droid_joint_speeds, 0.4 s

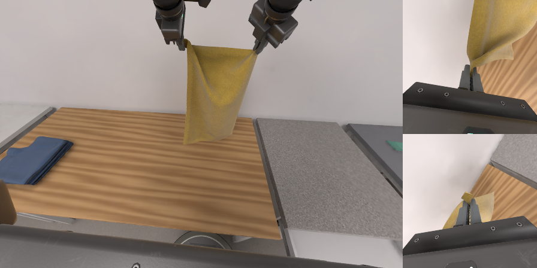R joints 141 12 -119 86 -65 14 31, 648 -135 689, 62 -1 -78, -58 -68 -44, 5. L joints 141 11 -119 84 -64 15 -107, 653 121 691, 62 -1 -79, -79 1 -62, 3. Torso joints 806. Base. Head 5 48. Camera 129 7 828, 67 6 -74, 9 -100 0

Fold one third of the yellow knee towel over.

[-0.07, -0.03, -0.11, -0.09, 0.19, -0.22, -0.01, 0.98, -0.10, -0.01, -0.05, -0.08, 0.15, -0.26, -0.05, 1.00, 0.001, 0.000, 0.000, 0.000, 0.00, 0.00]
